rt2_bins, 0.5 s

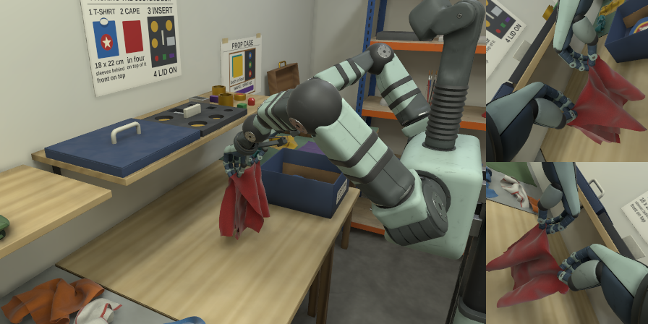R 535 -25 255, 9 6 -99, 85 51 11, 0, tips 13 37 102, 18 48 105, 3 48 104, -11 44 102. L 537 77 253, 8 -5 -100, -87 49 -10, 0, tips 13 -35 103, 17 -48 105, 4 -47 105, -10 -43 103. Base. Camera 56 915 693, 45 -81 -39, -88 -48 0

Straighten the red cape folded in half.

0 128 128 128 128 128 128 255 128 128 128 128 128 128 128 128 128 128 128 128 128 128 128 128 128 128 255 128 128 128 128 128 128 128 128 128 128 128 128 128 128 128
